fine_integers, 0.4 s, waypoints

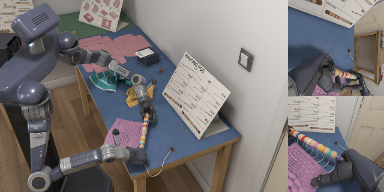R 479 -120 786, 2 50 -86, 99 12 9, 35, tips 60 -13 115, 20 42 63, 5 33 87, -10 37 59, -15 24 69. L 492 67 853, -7 -99 -11, -62 -4 78, 22, tips 17 -21 107, 17 -71 107, 6 -45 69, -10 -39 61, -21 -38 56. Base. Camera 642 -1079 1953, -11 77 -63, 99 12 -2
47945,-11956,78630,-18013,-20822,-5807,3533,5976,-1299,11521,2001,4154,6289,524,3314,8703,-1029,3712,5886,-1493,2388,6900,49210,6720,85301,15875,-6114,4413,2188,1692,-2097,10663,1705,-7118,10748,638,-4452,6947,-994,-3930,6141,-2120,-3831,5564,0,0,0

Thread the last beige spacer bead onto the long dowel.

47955,-11963,78615,-18049,-20849,-5786,3560,5960,-1311,11586,2074,4144,6291,522,3314,8770,-1024,3918,5803,-1251,2415,6798,49259,7126,85327,15882,-6136,4396,2119,1648,-2255,10621,1637,-7198,10734,638,-4352,7847,-990,-3892,6434,-2112,-3826,5829,25,10,-3
